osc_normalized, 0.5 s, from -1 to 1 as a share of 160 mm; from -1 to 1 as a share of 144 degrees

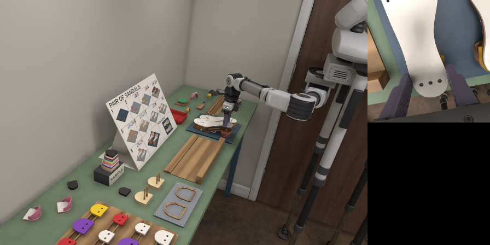R 611 152 78, 0 0 -100, 0 -100 0, 48. Base. Camera 374 1486 761, 29 -83 -47, -92 -38 11

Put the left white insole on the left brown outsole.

[-0.001, 0.005, -0.033, 0.000, 0.000, -0.003, 0.31, 0.000, 0.000, 0.000]
